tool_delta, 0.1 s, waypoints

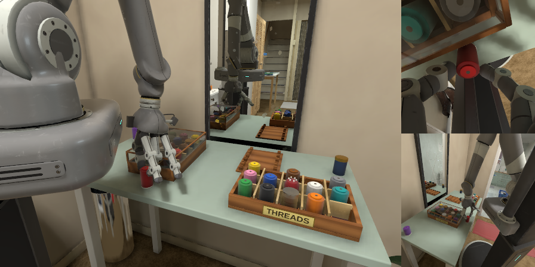R -168 308 607, -11 98 -16, 65 -4 -76, 33, tips 0 -29 176, 30 124 157, 0 27 178, -30 124 158. Base. Camera 375, 0 32 95, 100 1 0

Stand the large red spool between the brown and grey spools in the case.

R498501490501501501483t500520493i500493506m500471488r500493506 B500500500
